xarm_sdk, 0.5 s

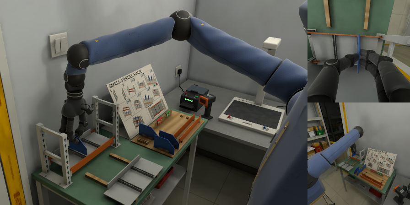R 874 118 130, 1 8 -100, -1 100 8, 0, tips 0 -10 176, 15 9 178, -15 9 178. Base. Camera 150 787 769, 43 -79 -44, -86 -50 6
arm.set_servo_cartesian([874.0, 117.8, 129.6, 175.6, 0.3, -179.7])
arm.set_gripper_position(0)
arm.move_thumb(0.0, -9.8, 176.0)
arm.move_index(15.2, 9.0, 178.0)
arm.move_middle(-15.2, 9.3, 177.7)
base.move(0.0, 0.0, 0.0)

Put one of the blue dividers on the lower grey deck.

arm.set_servo_cartesian([880.8, 118.2, 125.2, 175.6, -0.4, -180.2])
arm.move_thumb(0.0, 14.8, 162.2)
arm.move_index(15.2, -11.7, 167.8)
arm.move_middle(-15.2, -10.1, 167.8)
base.move(0.1, 0.0, 0.0)
